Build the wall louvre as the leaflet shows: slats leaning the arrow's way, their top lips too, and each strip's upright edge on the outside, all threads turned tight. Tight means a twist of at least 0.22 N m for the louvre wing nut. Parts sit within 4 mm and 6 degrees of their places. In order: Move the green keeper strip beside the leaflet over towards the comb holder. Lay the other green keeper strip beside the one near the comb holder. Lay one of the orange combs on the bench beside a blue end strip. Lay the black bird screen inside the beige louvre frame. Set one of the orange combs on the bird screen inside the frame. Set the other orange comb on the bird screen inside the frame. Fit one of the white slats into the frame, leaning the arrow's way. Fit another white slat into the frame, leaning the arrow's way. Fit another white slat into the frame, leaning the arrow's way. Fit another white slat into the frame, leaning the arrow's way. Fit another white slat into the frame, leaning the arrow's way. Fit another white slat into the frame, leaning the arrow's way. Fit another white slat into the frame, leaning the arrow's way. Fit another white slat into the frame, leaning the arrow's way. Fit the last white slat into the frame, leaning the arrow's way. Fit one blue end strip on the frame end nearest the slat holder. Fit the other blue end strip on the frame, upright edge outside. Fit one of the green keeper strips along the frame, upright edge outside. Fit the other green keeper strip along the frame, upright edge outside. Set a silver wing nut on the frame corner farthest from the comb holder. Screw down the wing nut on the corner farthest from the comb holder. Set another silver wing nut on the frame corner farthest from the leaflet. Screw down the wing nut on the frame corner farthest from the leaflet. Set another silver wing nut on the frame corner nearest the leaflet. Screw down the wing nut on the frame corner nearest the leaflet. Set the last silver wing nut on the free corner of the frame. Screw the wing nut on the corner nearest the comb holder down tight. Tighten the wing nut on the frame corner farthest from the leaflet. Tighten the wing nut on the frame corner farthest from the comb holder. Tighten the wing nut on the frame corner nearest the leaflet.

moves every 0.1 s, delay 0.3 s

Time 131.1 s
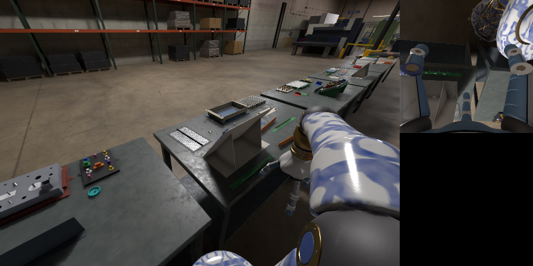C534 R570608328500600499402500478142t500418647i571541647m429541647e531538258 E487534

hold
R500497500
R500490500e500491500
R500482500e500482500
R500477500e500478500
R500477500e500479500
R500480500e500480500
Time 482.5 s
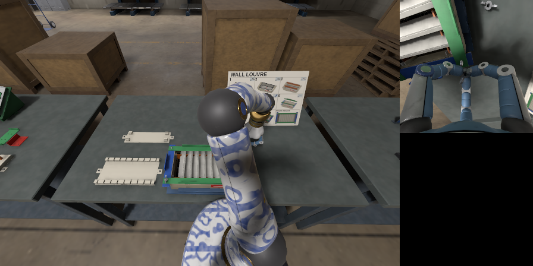C549 R558650361500600500571500570010t500485632i511506632m490506632e510551307 E500549

hold
R499500499
R498502498
R498503498
R498503497
R497503497
R497504497
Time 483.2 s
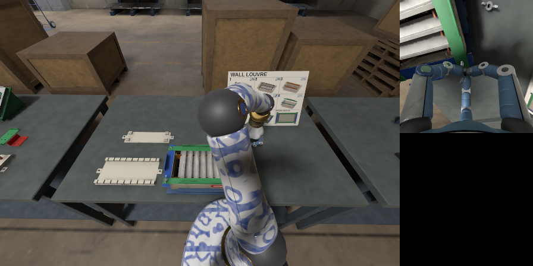C549 R558651361500600500571500570010t500485632i511506632m490506632e510551307 E500549

R498504498
R499504499
R500504499
R501504500t500506496i497495497m503496497
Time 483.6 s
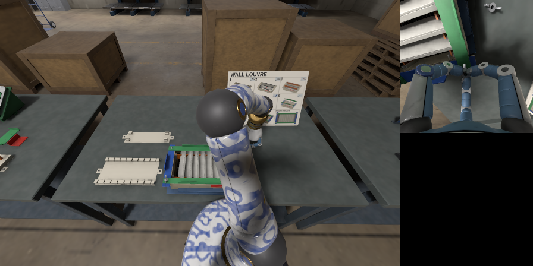C549 R557653360500600500571500570010t500485632i511506632m490506632e510551306 E500549

R501504500
R500504500
R500505500
R500505500
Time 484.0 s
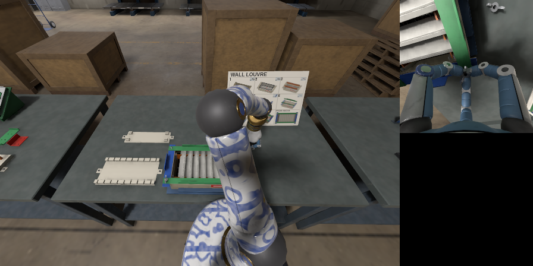C549 R557655360500600500571500570010t500485632i511506632m490506632e510551307 E500549

R500503500
hold
hold
Rt500503498i498497499m502498499
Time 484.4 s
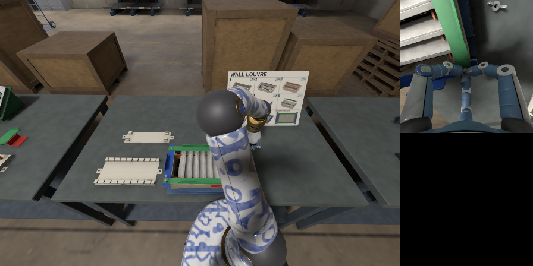C549 R557656360500600500571500570010t500485632i511506632m490506631e510552308 E500549

R500499500500501500500t500500501i499500500m501500500
R499499499t500499500i501500500m499500500
R499499499t500498500i502501500m498501500
R499498499t500498499i502501499m498501499
R499498500t500497499i503501499m497501499
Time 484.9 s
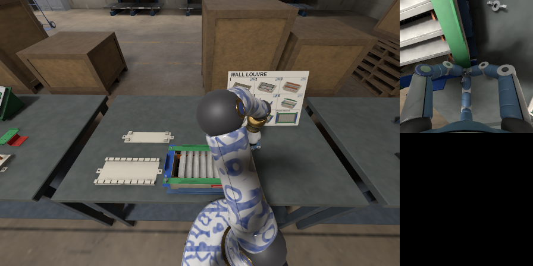C549 R556656360500600500572500570012t500484633i512507632m489507632e510552308 E500549

R500498500t500492500i509504500m490504500
R501498501t500487501i516508500m484508500
R502498502t500485505i518510505m482510505
R503499502499500501500t500485510i513508509m487508509
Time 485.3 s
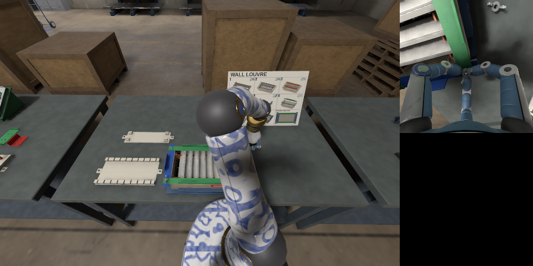C549 R556656360500600500572500570021t500480632i516509632m485509631e510552307 E500549

R502499502t500487513i509505512m491506512
R502500503500500500500t500492509i505503509m495503509
R502500502i504502506m496503506
R503499502t500499501
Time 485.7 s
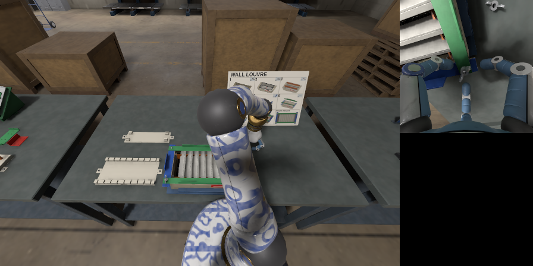C549 R557655361499600499572501570065t500459644i535520643m465520642e510552308 E500549

R504498503i501501501
R503497505
R500497511t500499500e498506506
R499496517e497509510
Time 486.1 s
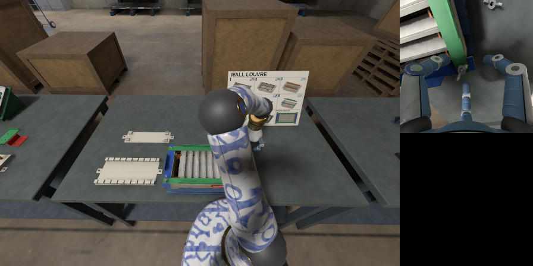C549 R559655362500600499572501570071t500457647i538522647m462522646e511553309 E500549

R504496520
R511496521
R518497514
R521496507
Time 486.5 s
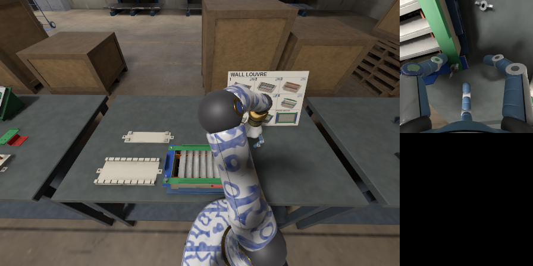C549 R559653368500600499571501570073t500454647i538522647m462522646e511556313 E500549

R519497497t500505500
R515498487
R507499480t500505499
R498500478
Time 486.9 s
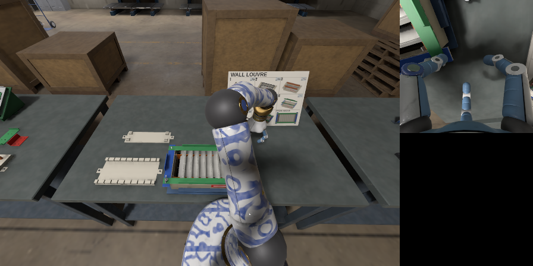C549 R566652371499600499572501569073t500454647i538522647m462522646e516557317 E500549

R490500482t500499500
R484500488t500497501e489495488
R482500497t500495501
R483500506t500494501
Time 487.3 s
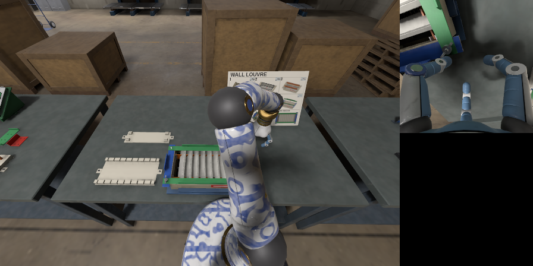C549 R566652363500600500572501569068t500461646i538522647m462522646e515553312 E500549

R489500514
R494501518t500496500
R503501520t500498500
R511500518
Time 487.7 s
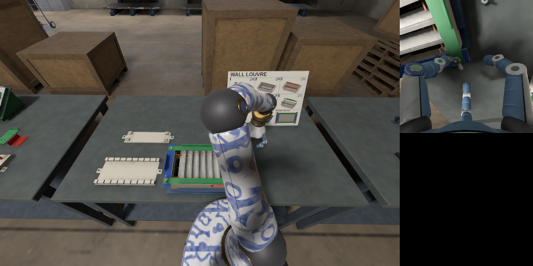C549 R560652365500600499572501570072t500456647i538522647m462522646e511554311 E500549

R516500511t500502500
R518500503t500505500
R517499494t500506499
R514500485t500507499
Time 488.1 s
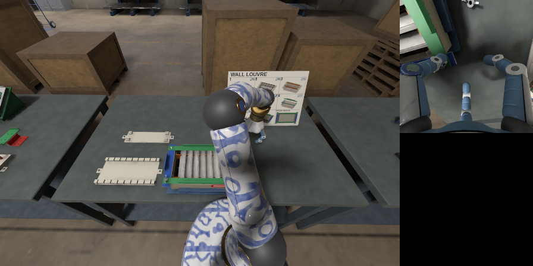C549 R563652372500600499572501570076t500450647i538522647m462522646e514557316 E500549

R506500480t500505499e498492491
R497500478t500502500e494491488
R489500482
R484500488t500497501
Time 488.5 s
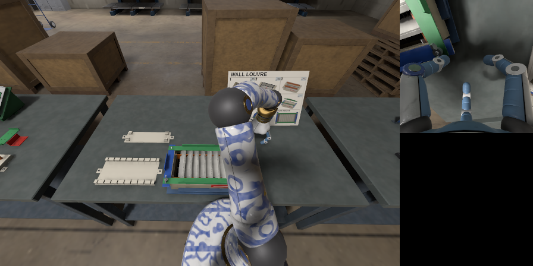C549 R568652367499600499572501569070t500459646i538522647m462522646e516556315 E500549

R482500498t500495501
R483500507t500494501
R489500515t500495501
R495500519t500496501
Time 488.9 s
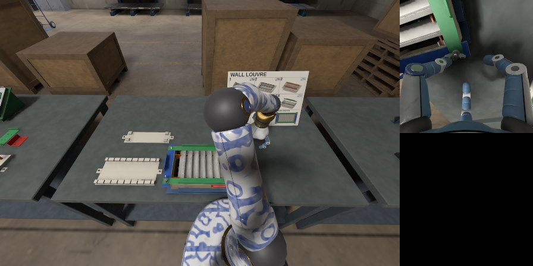C549 R562652362500600499572501570069t500460646i538522647m462522646e512553310 E500549

R504500520t500498500
R512500517
R516501510t500503499
R518500502
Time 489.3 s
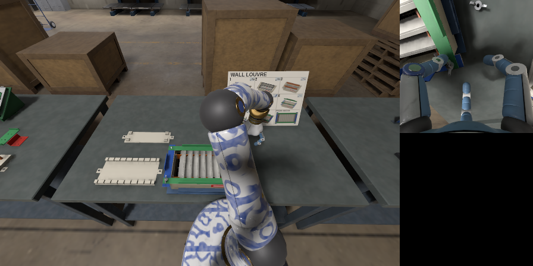C549 R560652370500600499572501570074t500452647i538522647m462522646e512556314 E500549

R517500493t500507499
R513500485t500507500e502496496
R505500479t500506500
R497500478
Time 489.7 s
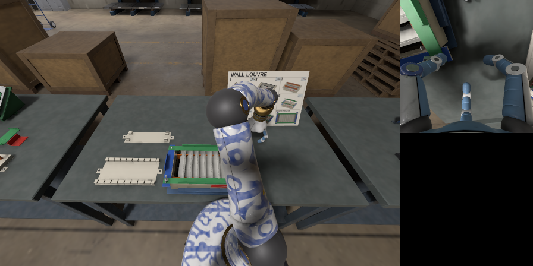C549 R567652371499600499572501569074t500453646i538522647m462522646e516557317 E500549

R489500482t500499500
R484500489t500496500
R482500499t500495501
R483500508t500494501
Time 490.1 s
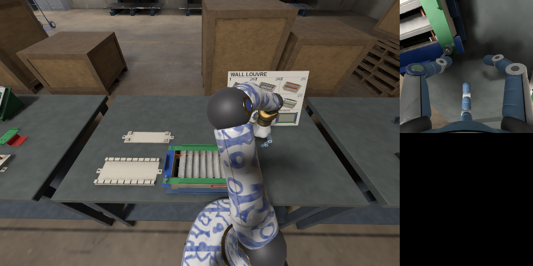C549 R566652363500600500572501569068t500462646i538522647m462522646e514553312 E500549

R489500515t500495501
R496500519t500496500
R505500520t500498500
R512500518
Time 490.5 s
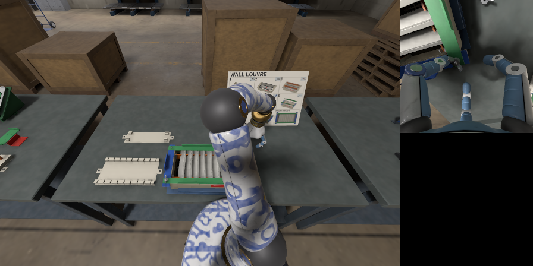C549 R560652366500600499572501570073t500455647i538522647m462522646e512554311 E500549

R516500510t500503500e507508512
R518500501t500505500
R516500492t500506499
R513500484t500507499
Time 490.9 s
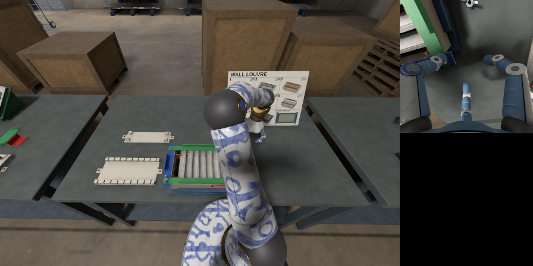C549 R565652372500600499572501570075t500450647i538522647m462522646e514558317 E500549

R505500479t500505499
R496500478t500502500
R488500483
R484500490t500497501
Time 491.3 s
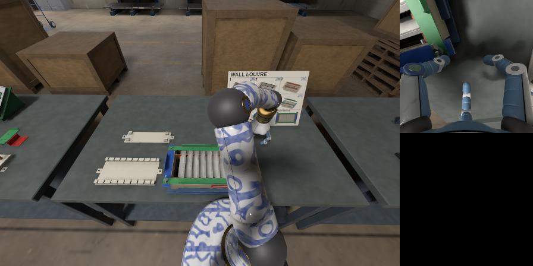C549 R568653366499600499572501569069t500460646i538522647m462522646e516556315 E500549

R482500499t500495501
R484500507t500494501
R490500515t500494501e493509507
R496500519t500495500
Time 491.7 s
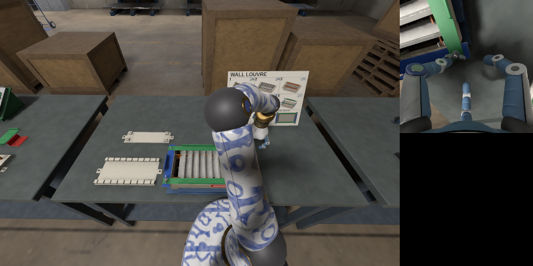C549 R561652363500600499572501570069t500460646i538522647m462522646e513553310 E500549

R504501518
R510501514
R508500508t500503500
Rt500505500
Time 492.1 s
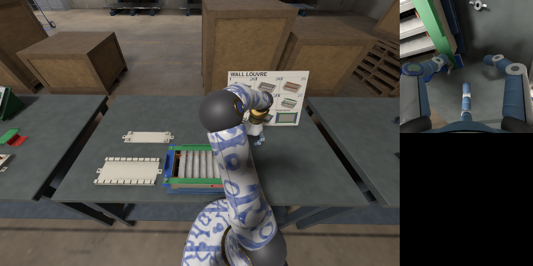C549 R561653370500600499572501570075t500451647i538522647m462522646e512556314 E500549

Rt500507500
Rt500508500
Rt500508500
Rt500509499
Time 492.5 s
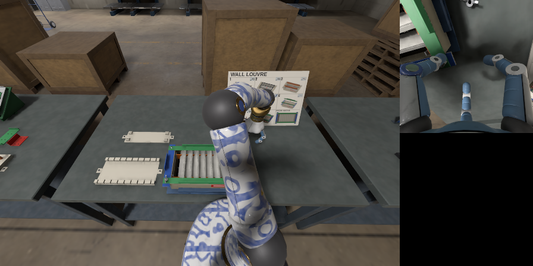C549 R562653371500600499572501570075t500450647i538522647m462522646e513557316 E500549

hold
R502499501t500504499i499499498m501499498
R501489501500501500500t500501500i494496492m506496492
R498478501500504500500t500500499i490494487m510494487
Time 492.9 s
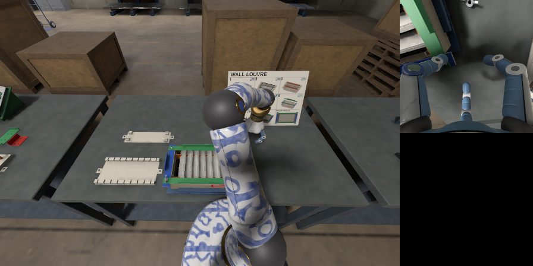C549 R562653371499600499572501570073t500453647i538522647m462522646e513557316 E500549

R486484505499514500500t500500499i490495489m510494489
R472499511499527500500t500499500i491495493m509495493
R460511516498538500500t500501501i498499500m502499500e469522506
R455515517498544500500t500512499i495497496m505497496e466528508
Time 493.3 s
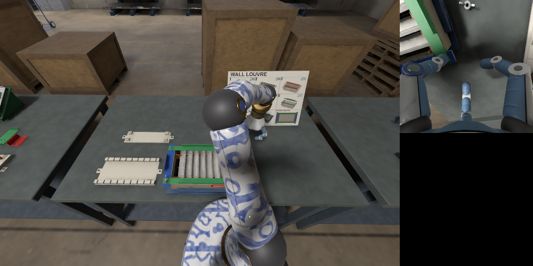C549 R558647373499600499582501558056t500453646i527516634m473516634e511556314 E500549

R459523515498539500500t500503500i497498500m503498500
R469530511499530500500t500505494i496497500m504497500
R483529506500518500500t500504492
R494522502500507500500t500494501i498499500
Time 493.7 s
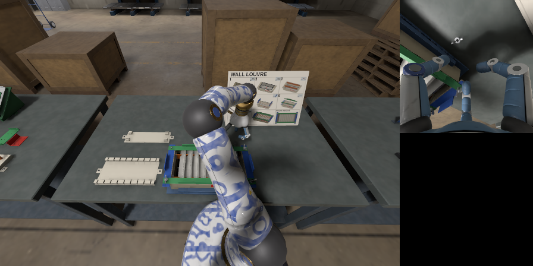C549 R540655380499600496600501503045t500459646i522513632m478513632e499567317 E500549

R499512500t500495505
Rt500501499
Rt500509492
Rt500515488
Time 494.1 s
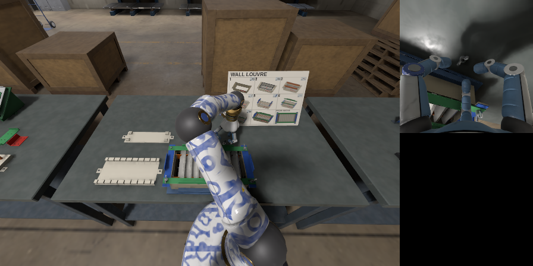C549 R537663381499600496600501492044t500456645i520512633m480511633e495573320 E500549

Ri499499499m502499499
Rt500509494i491495495m509495495
R500501500500501500500t500504499i501500500m500501500
R499509500t500503499i499500500m501500500
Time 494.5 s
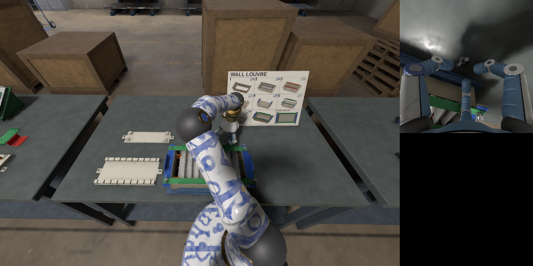C549 R537663381499600496600501492034t500471634i520511633m480511633e495573320 E500549

R497518499500502500500t500503500i504503502m495503502
R497521499t500502500e494512504
R497520500
R498516500
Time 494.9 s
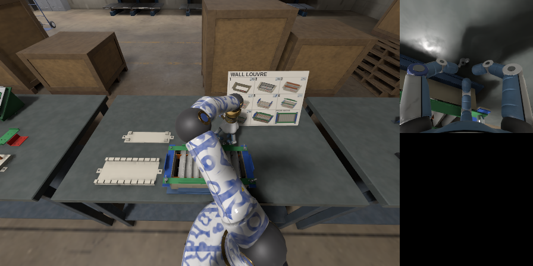C549 R537667381499600496600501490027t500476632i518510632m483510632e495575321 E500549

R500512500
R501507500
hold
Ri501500501
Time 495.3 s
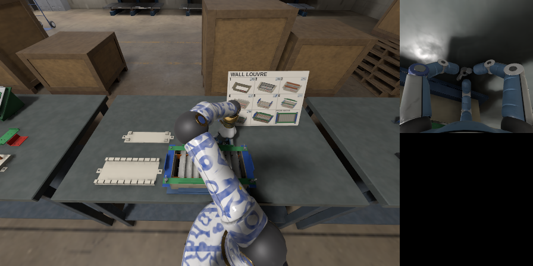C549 R536675381499600496599501490030t500477632i519512632m480512632e494579323 E500549

hold
Rt500503500i500499501m501499500
Rt500505500i497498501m504498500
hold
R499501499t500504500i497498501m504498500
Rt500503500i497498501m504497500
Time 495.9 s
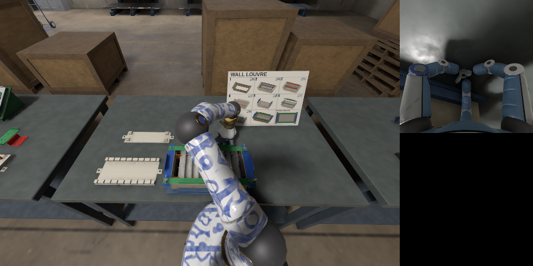C549 R536675381499600497599500490026t500479632i518511632m481511632e494579323 E500549

Rt500503500i497498501m504497500
Rt500503500i497498501m504497500
Rt500499500i497498501m500500501
Ri496498501m499500500
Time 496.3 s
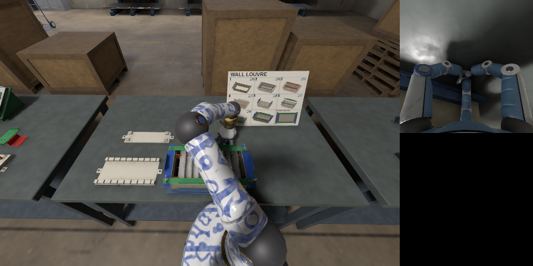C549 R536675381499600497599500490018t500483632i515509632m485509632e494579323 E500549

Rt500501500i499500500m501499499
Rt500504499i499499499m504497498
Rt500506497i497498497m507496496
Ri496497497m507495496
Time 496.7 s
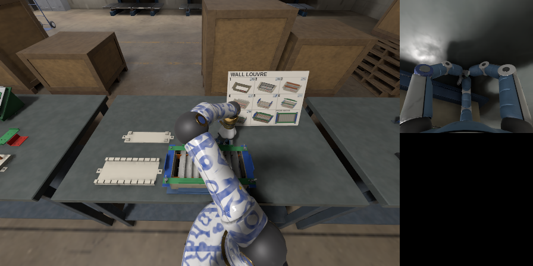C549 R536675381499600497599501490014t500483632i511506632m487508632e494579323 E500549

Rt500506497
Rm505493496
hold
R500499500
